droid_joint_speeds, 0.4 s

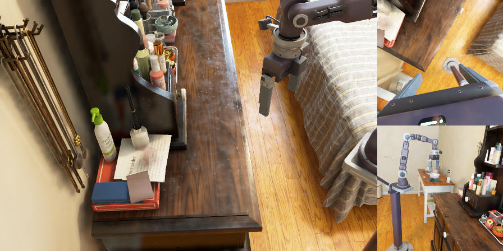R joints -41 4 1 97 0 79 -137, 362 163 530, 1 0 -100, -2 -100 0, 110. Camera 35 766 1146, 51 -46 -73, -71 -70 -7

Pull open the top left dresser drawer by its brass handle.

[0.07, 0.01, -0.04, 0.09, 0.10, -0.12, -0.11, 0.14]
